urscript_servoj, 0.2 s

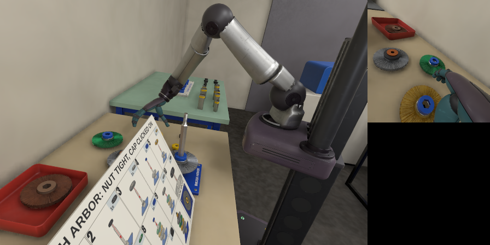R joints -25 54 -36 97 92 60 -103, 554 122 64, -19 21 -96, 73 69 1, 96, tips 15 -27 114, 21 121 114, 4 122 116, -12 123 111, -28 116 93. Torso joints 654. Base. Camera 61 796 478, 40 -82 -41, -87 -48 11
servoj([-0.4400, 0.9502, -0.6312, 1.7011, 1.6142, 1.0470, -1.7894])
rq_move(0)
set_thumb([0.015, -0.027, 0.114])
set_index([0.021, 0.121, 0.114])
set_middle([0.004, 0.122, 0.116])
set_ring([-0.012, 0.123, 0.111])
set_little([-0.028, 0.116, 0.093])
set_torso([0.654])
set_base([0.000, 0.000, 0.0000])

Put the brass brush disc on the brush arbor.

servoj([-0.4251, 0.9832, -0.6128, 1.6953, 1.6403, 1.0393, -1.8220])
set_thumb([0.015, -0.030, 0.112])
set_index([0.021, 0.124, 0.112])
set_middle([0.004, 0.125, 0.114])
set_ring([-0.012, 0.125, 0.109])
set_little([-0.029, 0.120, 0.089])
set_base([0.000, 0.000, 0.0003])
